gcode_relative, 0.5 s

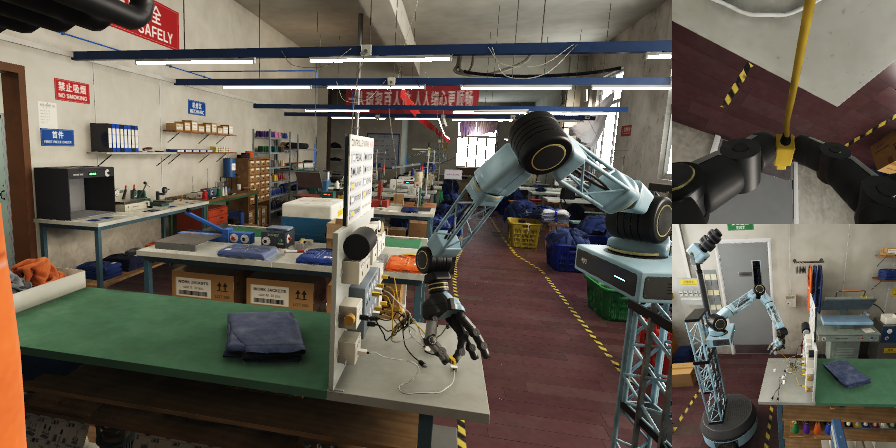R 600 124 138, -15 44 -89, -94 -33 0, 7, tips 0 -16 175, 30 95 176, 0 14 178, -30 94 176. Base. Camera 876 1412 702, 4 -99 -15, -100 -5 3

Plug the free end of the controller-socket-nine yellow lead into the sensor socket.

G91 G1 X0.0 Y0.0 Z0.0 A0.0 B0.0 C0.0 S0.0
